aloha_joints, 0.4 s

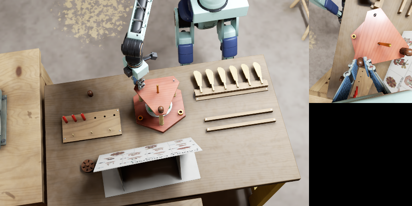R joints 76 49 54 75 -39 75 -143, 439 -417 188, 0 -1 -100, 85 52 0, 23. Torso joints 394. Base. Camera 1282 -407 1747, -43 3 -90, 15 99 -4
[1.328, 0.849, 0.950, 1.317, -0.689, 1.309, -2.496, 0.17, 0.394, 0.000, 0.000, 0.000]

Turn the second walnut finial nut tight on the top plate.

[1.303, 0.828, 0.895, 1.315, -0.646, 1.292, -2.157, 0.00, 0.394, 0.000, 0.000, 0.000]
